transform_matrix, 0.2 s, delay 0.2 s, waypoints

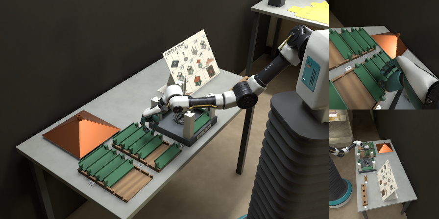R 603 -340 108, 6 12 -99, 89 -45 0, 14, tips 15 32 124, 24 61 126, 6 61 125, -10 40 66, -22 39 60. Base. Camera 847 1024 1222, -18 -79 -58, -98 22 1
matrix: 0.449 0.891 0.064 0.603 0.883 -0.454 0.122 -0.340 0.138 0.001 -0.990 0.108; gripper: 0.014; thumb: 0.015 0.032 0.124; index: 0.024 0.061 0.126; middle: 0.006 0.061 0.125; ring: -0.010 0.040 0.066; little: -0.022 0.039 0.060
base: 0.000 0.000 0.000

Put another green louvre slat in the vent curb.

matrix: 0.460 0.886 0.060 0.604 0.878 -0.464 0.120 -0.338 0.134 -0.002 -0.991 0.108; index: 0.023 0.062 0.126; middle: 0.006 0.062 0.125; ring: -0.010 0.041 0.066; little: -0.021 0.039 0.060
base: 0.041 0.045 -0.047
